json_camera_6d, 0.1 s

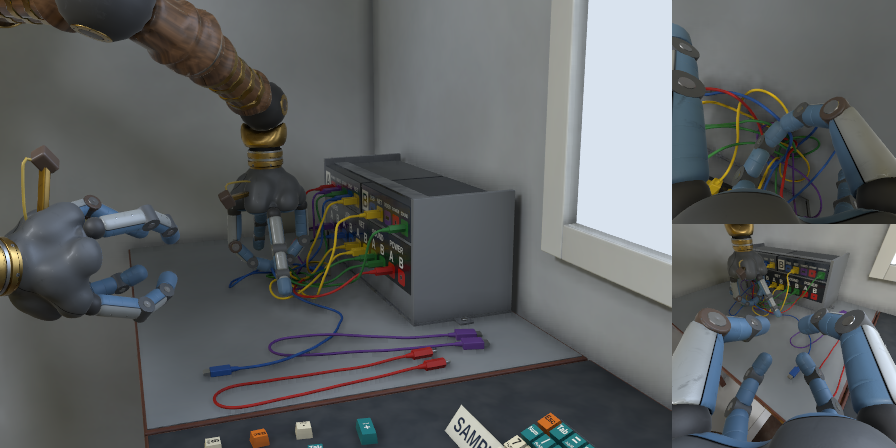R -226 37 857, 58 -3 81, 52 78 -34, 55, tips 0 -37 179, 37 0 178, 0 37 179, -37 0 179. L -113 78 1235, 3 97 23, -97 9 -24, 0, tips 0 7 164, 131 0 170, 1 -7 165, -137 0 165. Base. Camera 1209, -3 -97 -23
{"right": {"position": [-0.226, 0.037, 0.857], "rotation": [0.628, -0.622, -0.467, 0.518, 0.783, -0.345], "gripper": 0.055, "thumb": [0.000, -0.037, 0.179], "index": [0.037, 0.000, 0.178], "middle": [0.000, 0.037, 0.179], "ring": [-0.037, 0.000, 0.179]}, "left": {"position": [-0.113, 0.078, 1.235], "rotation": [0.257, 0.214, -0.942, -0.966, 0.087, -0.244], "gripper": 0.000, "thumb": [0.000, 0.007, 0.164], "index": [0.131, 0.000, 0.170], "middle": [0.001, -0.007, 0.165], "ring": [-0.137, 0.000, 0.165]}, "base": [0.000, 0.000, 0.000]}

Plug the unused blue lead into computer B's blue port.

{"right": {"position": [-0.226, 0.038, 0.857], "rotation": [0.628, -0.622, -0.467, 0.518, 0.783, -0.345], "gripper": 0.055, "thumb": [0.000, -0.037, 0.179], "index": [0.037, 0.000, 0.178], "middle": [-0.001, 0.038, 0.179], "ring": [-0.037, 0.000, 0.179]}, "left": {"position": [-0.123, 0.069, 1.231], "rotation": [0.258, 0.215, -0.942, -0.966, 0.084, -0.245], "gripper": 0.000, "thumb": [0.000, -0.003, 0.156], "index": [0.131, 0.000, 0.170], "middle": [0.000, 0.009, 0.153], "ring": [-0.129, 0.000, 0.170]}, "base": [0.000, 0.000, 0.000]}
